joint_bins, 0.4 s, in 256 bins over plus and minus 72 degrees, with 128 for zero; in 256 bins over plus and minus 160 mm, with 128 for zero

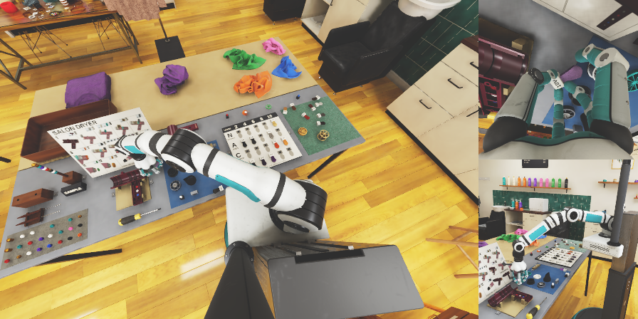R joints -62 73 52 0 55 168, 392 626 847, 0 1 -100, -28 -96 0, 23, tips 0 -15 149, 52 -17 146, 10 17 146, -13 20 147, -33 -11 147. Torso joints 763. Base. Camera 3 186 1687, 43 -4 -90, -10 -100 0

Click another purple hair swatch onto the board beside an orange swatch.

135 103 170 128 111 83 13 128 128 128 128 128 128 128 128 128 128 128 128 128 128 128 128 128 128 128
